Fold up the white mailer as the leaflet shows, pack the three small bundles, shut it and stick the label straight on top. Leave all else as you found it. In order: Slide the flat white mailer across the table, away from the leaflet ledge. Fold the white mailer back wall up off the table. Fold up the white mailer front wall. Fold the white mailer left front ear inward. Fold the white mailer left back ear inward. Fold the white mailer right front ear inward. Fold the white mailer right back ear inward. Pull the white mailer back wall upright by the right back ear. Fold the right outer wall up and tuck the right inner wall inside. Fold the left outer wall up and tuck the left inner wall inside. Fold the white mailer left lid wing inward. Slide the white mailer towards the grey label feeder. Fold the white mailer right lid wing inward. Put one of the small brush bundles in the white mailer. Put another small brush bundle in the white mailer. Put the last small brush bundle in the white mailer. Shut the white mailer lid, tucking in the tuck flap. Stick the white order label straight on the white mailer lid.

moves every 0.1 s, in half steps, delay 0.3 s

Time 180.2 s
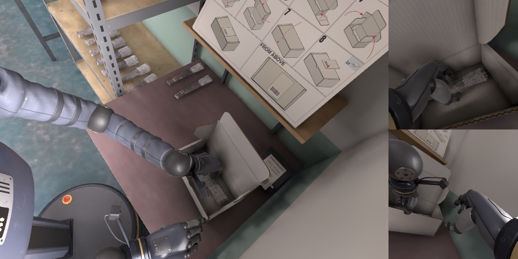C561 R520651261564571531571431512025t515519625i515575625m506543575r490540566l479539559e432664179 L538681299516597481416503445026t515483624i515425625m506457574r490460562l478460557e444654339

L498488498t499500500r500500502
L496454499502498498500l500500501
L493422497503498495500t500498500
L486414498505498493500
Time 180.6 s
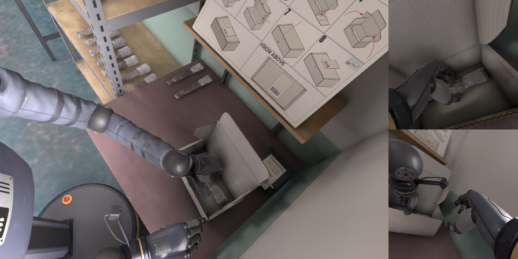C561 R520651261564571531571431512025t515519625i515575625m506543575r490540566l479539559e432664179 L538680299516597481416503445028t515484625i515425625m506457574r490460565l479460559e444654339

L468420503505496491500e508490515
L441434511507494491500t500499500
L421456529505490491500t500499500
L417484552497482494500
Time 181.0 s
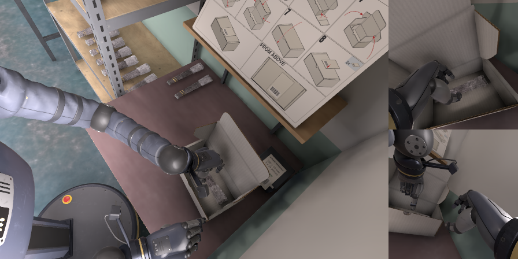C561 R520651261564571531571431512025t515519625i515575625m506543575r490540566l479539559e432664179 L535665299520597484418508444027t515483625i515425625m506457574r490460566l479461560e446652339

L424504571491476495500
L434512581491474497500e425514548
L443514590492474499500e429504550
R500500500 L454514596492474501500e433500547
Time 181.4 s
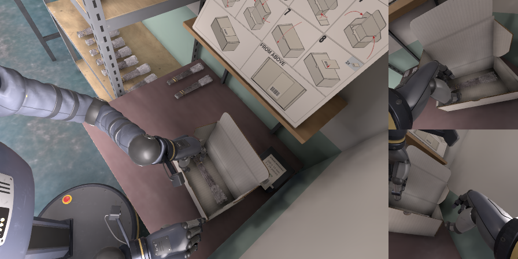C561 R520651261564571531571431512025t515519625i515575625m506543575r490540566l479539559e432665179 L520657307527595487425513436026t515482625i515425625m506457574r490460566l479461560e439654346

L467514598492472501500e439496540
L479516600492470501500e450494532
L490520601492468503500e464492526
L500522601495466505500e479492520
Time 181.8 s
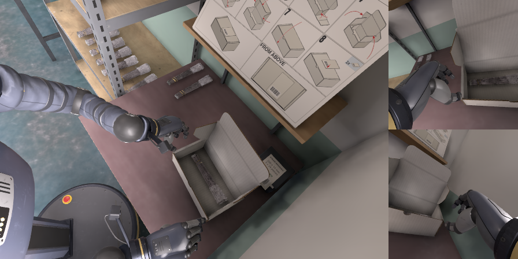C561 R520651261564571531571431512025t515519625i515575625m506543575r490540566l479539559e432665179 L508660327531594486439509421026t515482625i515425625m506457574r490460566l479461560e423656356

L507524598495464505500e494494511
L515526593497464505500e507496505
L522526586499464504500e520496499
L525524579499464504500
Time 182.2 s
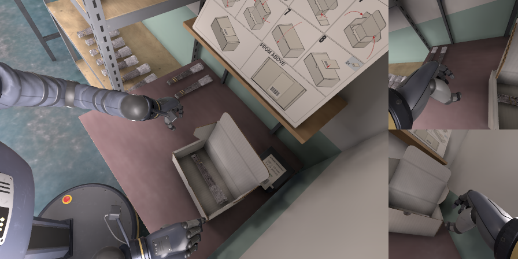C561 R520651261564571531571431512025t515519625i515575625m506543575r490540566l479539559e432665179 L507665352532594489463502407026t515482625i515425625m506457574r490460566l479461560e414654363

L526524575499464506500
L528522573501464506500
L527518569501464506500
L529514566501464506500
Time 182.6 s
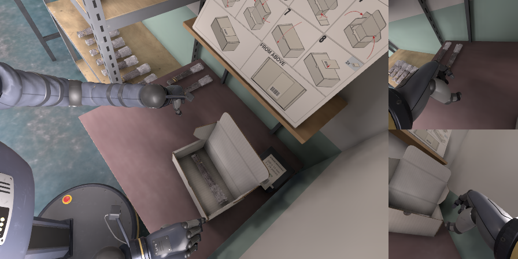C561 R520651261564571531571431512025t515519625i515575625m506543575r490540566l479539559e432665179 L511670368531595495486499401026t515482625i515425625m506457574r490460566l479461560e418654362

L529510566501464506500
L529506566503464506500
L529504568503464506500e563464500
L529500570503464506500
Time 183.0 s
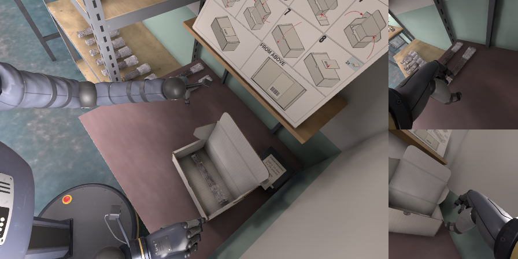C561 R520651261564571531571431512025t515519625i515575625m506543575r490540566l479539559e432665179 L517674384526596503514499401026t515482625i515425625m506457574r490460566l479461560e429652360

L524498563503468504500t500501500i500498500
L517498542502478502500
L508498523502488502500
hold
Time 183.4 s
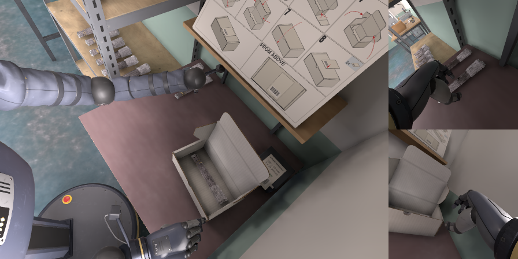C561 R520651261564571531571431512025t515519625i515575625m506543575r490540566l479539559e432665179 L523675399520597511540502408026t515482625i515425625m506456574r490460566l479461560e443644359

L500498502
hold
hold
L504524501500498500500
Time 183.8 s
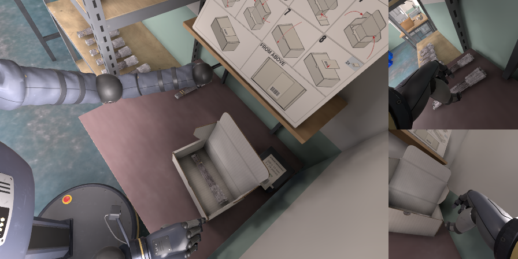C561 R520651261564571531571431512025t515519625i515575625m506543575r490540566l479539559e432665179 L525675404518597513547503412028t515483625i515423625m506456574r490460566l479461560e449639359

L509544503
L507542503
L502528502
L498514500
hold
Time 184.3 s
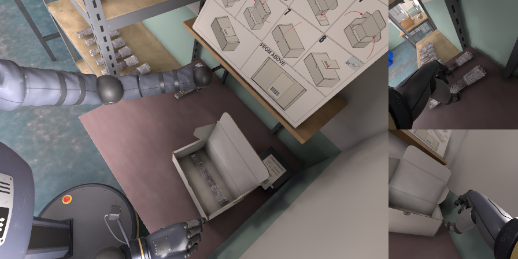C561 R520651261564571531571431512025t515519625i515575625m506543575r490540566l479539559e432665179 L526681404518597513548503412028t515483625i515423625m506456574r490460566l479461560e451640357

L500512502t500498500i500501500
Lt500493499i500506499m500500499r500500499l500500499
Lt501486498i501513498m500500497r500500497l500500497
Lt502479495i502519496l501500497
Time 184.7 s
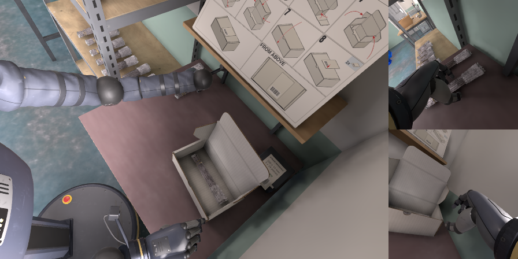C561 R519651261564570531571431512025t515519625i515575625m506543575r490540566l479539559e432665179 L526682404519597513548502412027t515482624i515423625m506456574r490460566l479461560e451640357

Lt502480496i502516497m500500497r500500497
Lt499503501i499495502m500500502r500500502l500500502
Lt500498500i500502500
Lt500490498i501510497m500500499r500499500l500500499
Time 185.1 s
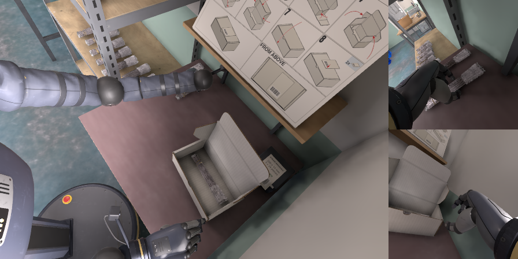C561 R519651261564571531571431512025t515519625i515575625m506543575r490540566l479539559e432665179 L527682404519597513548502412016t516476623i516432624m506456572r490460564l479460557e451640357

L498508502t500483496i502519495m500500497r500500497
Lt501483496i502516496m500500497
Lt501481496i502516496m500500497r500500497l501499498
Lt501480495i502516495m500500497r500500497l501499498
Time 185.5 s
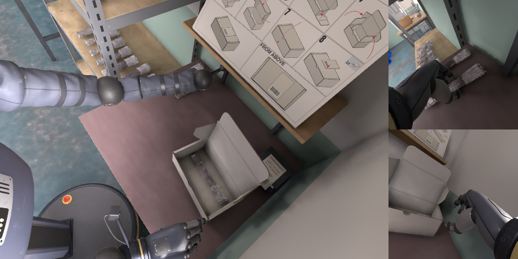C561 R519651261564570531571431512025t515519625i515575625m506543575r490540566l479539559e432665179 L526682404519597513548502412016t516476624i516432625m506457572r490460565l478461558e451640357

Li502517495m500500497l501499498
Lm500500497r500500497l500500498
L496506503
L496500503m500499497r500499498l500500498
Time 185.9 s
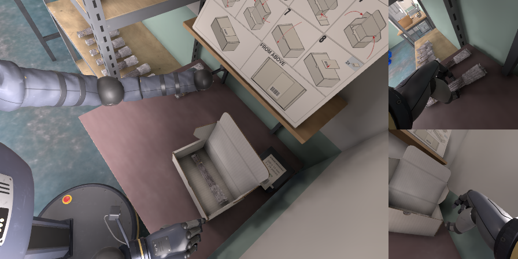C561 R519651261564570531571431512025t515519625i515575625m506543575r490540566l479539559e432665179 L526682404519597513548502412015t516475624i516434625m506457568r490460561l479460555e451640357

L496494503
L498488500
L498476498t502484496i502515496m500499499r499499499l500499499
L498466498t501490498i501509498
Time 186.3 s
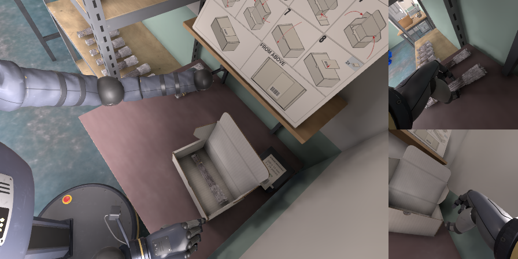C561 R520651261564571531571431512025t515519625i515575625m506543575r490540566l479539559e432665179 L526682404519597513548502412015t516475624i516434625m506456565r491459558l479460553e451640357

L498470498t501492499i500507498r499499499
L498486498r500499499
hold
Lr500499499
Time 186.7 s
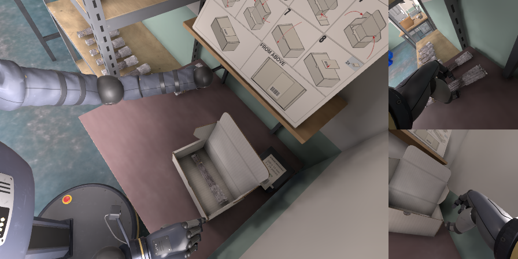C561 R520651261564571531571431512025t515519625i515575625m506543575r490540566l479539559e432665179 L526677404518597513548503412016t515475624i516433625m506455563r490458557l478459551e450639358

hold
L491496491500508498500
L472490476499524494500
L456486462499534492500
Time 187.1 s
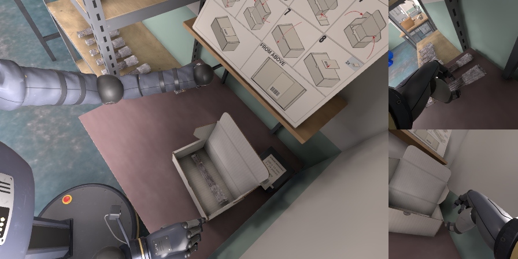C561 R520651261564571531571431512025t515519625i515575625m506543575r490540566l479539559e432665179 L525676404518597513548503412016t515475624i515433625m506455563r490457556l478458551e450639358

L448486454501538492500t501491498i502509498e405540527
L449488445501538494500t501489497i502511497e407530525
L450490437501538494500t501487497i502513497e410526518
L450490429501538492500t502485496i502515496e413522514
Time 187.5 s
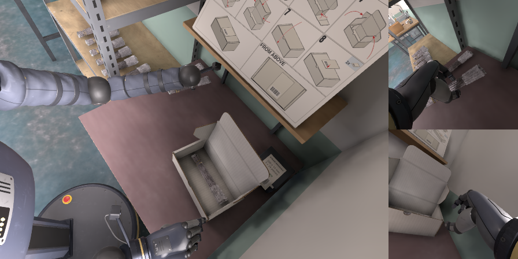C561 R520651261564571531571431512025t515519625i515575625m506543575r490540566l479539559e432665179 L519673398525596509531501405016t515475624i515433625m506455563r490457556l478458551e439646361

L451490423503538493500t502483495i503517495
L453488418503538493500t502481495i503518494
L456486412503538493500
L459484407503538495500
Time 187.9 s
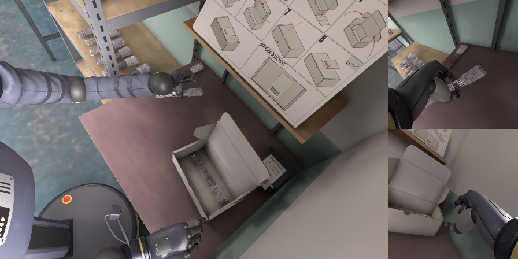C561 R520651261564571531571431512025t515519625i515575625m506543575r490540566l479539559e432665179 L508671383532595503503502400016t515475624i515433625m506455563r490457556l478458551e419652365

L467480404503540495500e459496507
L475476403506540497500e477496506
L482474402506538497500e496498501
L496472399506538499500
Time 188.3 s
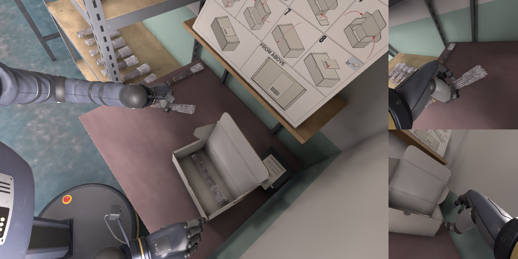C561 R520651261564571531571431512025t515519625i515575625m506543575r490540566l479539559e432665179 L499668363535593496474506404015t515475624i516433625m506455563r490457556l478458551e405654366

L508468399506538499500
L523468401506536501500t502484496i501515496
L535470403506536501500t502491498i501509498e575508474
L548474405506536501500t502493498i501507498e582502471
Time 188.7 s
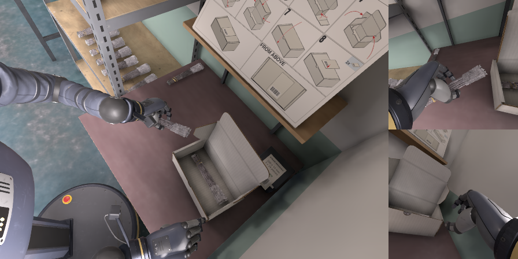C561 R520651261564571531571431512025t515519625i515575625m506543575r490540566l479539559e432665179 L497661339535593490444511418015t515475624i516433625m506455563r490457556l478458551e406654364

L557480410507534503500t501491498i501510497e585500462
L564486415507530503500t501488498i501512497e585496458
L570492418507528503500t501486497i502513497
L574498419505528503500t501483496i502515496
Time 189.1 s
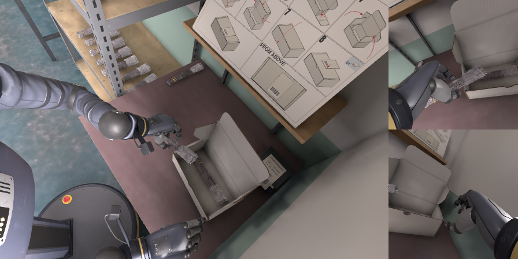C561 R520651261564571531571431512025t515519625i515575625m506543575r490540566l479539559e432665179 L505656320531594487427514434016t516475624i516433625m506455563r490457556l478458551e419655360

L577502423505526503500t501482495i503517495
L565504437503522504500t502481494i503518494
L546504456502514502500t502481495
L525504478500508500500
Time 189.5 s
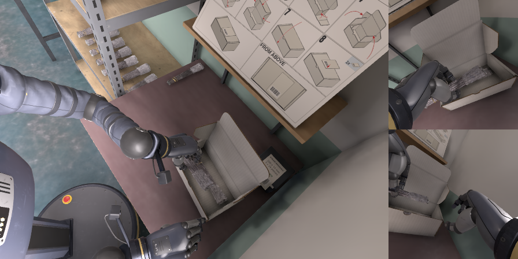C561 R520651261564571531571431512025t515519625i515575625m506543575r490540566l479539559e432665179 L522655300524596485413515454016t515475624i515433625m506455563r490457556l478458551e441653347

L509502493t501485496i502515495
L500500500500500500500t501487497i501513497
Lt501493498i501507498
hold
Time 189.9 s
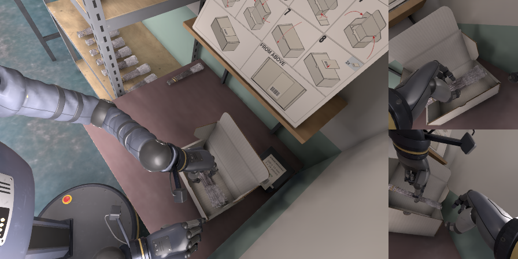C561 R520651261564571531571431512025t515519625i515575625m506543575r490540566l479539559e432665179 L529656294521597485409514461015t515475624i516433625m506455563r490457556l478458551e446651343

L511512508498500502500t501493499i501508498
L531536519497502507500e500494512
L540554524495502509500e500496512
L534562521497502507500t501490498i501508498e495502507
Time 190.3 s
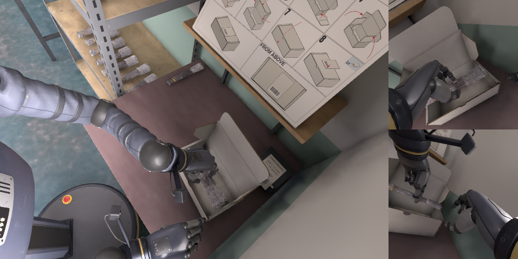C561 R520651261564571531571431512025t515519625i515575625m506543575r490540566l479539559e432665179 L529657294521597485409513461017t515476624i516433625m506455563r490457556l478458551e446651343

L521560515497502505500t501488497i502511497
L511552508499500504500t501487497i502513497
L507542503498500502500t501485496i502515496
L502534500t500491498i501509498
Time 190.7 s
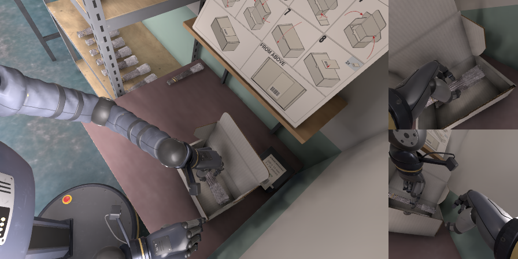C561 R520651261563571531571431512025t515519625i515575625m506543575r490540566l479539559e432665179 L536668298515597482408507462016t515475624i515433625m506455563r490457556l478458551e446651344

L500522500500500500500t500496499i500504499
Lt501500500i501500500
Lt500501500i500498500
Lt500502500i500497500
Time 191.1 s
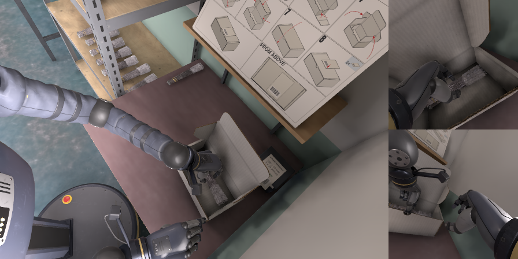C561 R520651261564571531571431512025t515519625i515575625m506543575r490540566l479539559e432665179 L537677299513597481408505462016t515475624i515433625m506455563r490457556l478458551e444653344

L498500500t500503500i500497500
Lt500503500
Lt500503500i500498500m500501505r500501502l500501503
Li500498500m500501506r500502506
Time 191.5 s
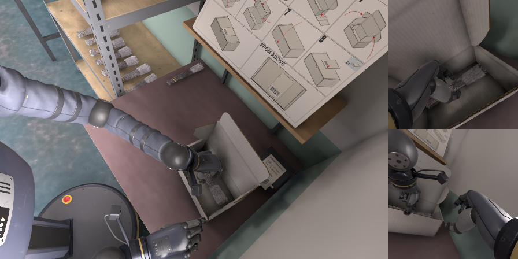C561 R520651261564571531571431512025t515519625i515575625m506543575r490540566l479539559e432665179 L537677299514597481408505462020t515477624i515430625m506455563r490457556l478458551e443653344

Lm500500506r500501504l501503504
Lm500500506l501501504
Li500499500m500501505r500502504l500501504
Lm500501504
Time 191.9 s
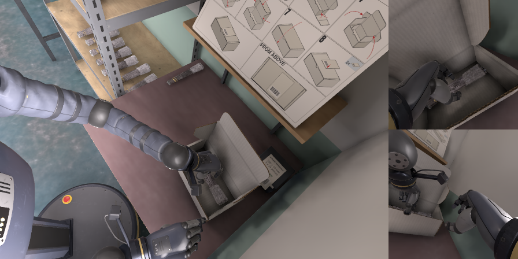C561 R520651261564571531571431512025t515519625i515575625m506543575r490540566l479539559e432665179 L537677299514597481408506462024t515480624i515427625m506456568r490459560l478460554e443653344

Ll500500502
L498480498r500500502l501500502
L493444495502500498500
L477420496501498496500r500499501
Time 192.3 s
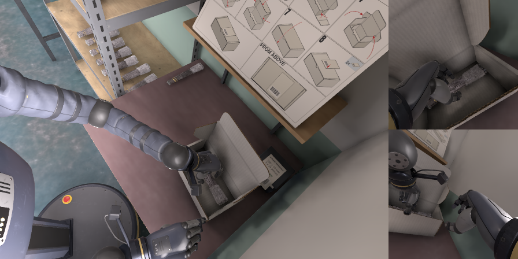C561 R520651261564571531571431512025t515519625i515575625m506543575r490540566l479539559e432665179 L537677299514597481408506462024t515480624i515426625m506457573r490461564l478461558e443653344

L455418497503498491500r500499501e501492516
L435436510505494491500t500503500i500497500e480500527
L416464529503486493500e456512531
L411490550500478498500t500502500
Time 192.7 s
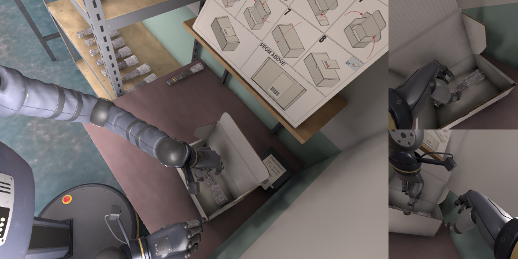C561 R520651261564571531571431512025t515519625i515575625m506543575r490540566l479539559e432665179 L532663298518597483408510461024t515481624i515426625m506457574r490460566l479461560e444651345

L418504568496472501500
L432512584496468503500
L448514595497466505500e438502542
L464514603497464505500e446494543
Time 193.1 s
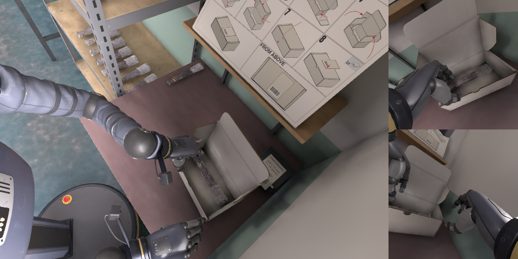C561 R520651261564571531571431512025t515519625i515575625m506543575r490540566l479539559e432665179 L516658306523596486414513450028t515483624i515423625m506457574r490460566l479461560e436654351

L478514607497464505500
L489512609497464505500
L497510610498464502500
L505510609498462502500e485488523
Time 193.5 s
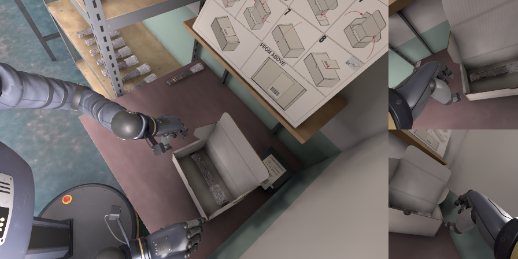C561 R520651261564571531571431512025t515519625i515575625m506543575r490540566l479539559e432665179 L506660327524596489430509430028t515483624i515423625m506457574r490460566l479461560e423655359

L511512606498462502500e497486519
L515510605500462502500
L516510605500462502500
L518510602498462502500
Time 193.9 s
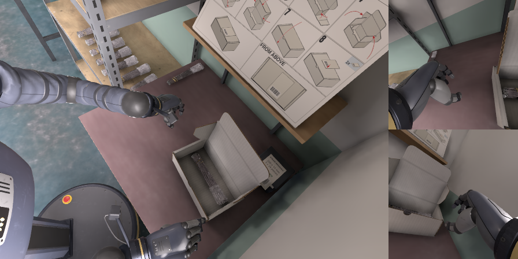C561 R520651261564571531571431512025t515519625i515575625m506543575r490540566l479539559e432665179 L506663354525597494455506411028t515483624i515423625m506457574r490460566l479461560e416652366

L520510598498462502500
L519512594500462502500e531486505
L519514592500462502500e533484505
L516514591500462500500e537486502
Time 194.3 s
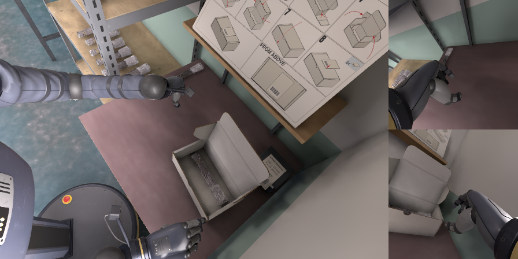C561 R520651261564571531571431512025t515519625i515575625m506543575r490540566l479539559e432664179 L510665374524597499478504402028t515483624i515423625m506457574r490460566l479461560e418650367

L516514587500462500500e540486498
L513514583500462500500e542482497
L510516579500462500500
L508518578500462500500
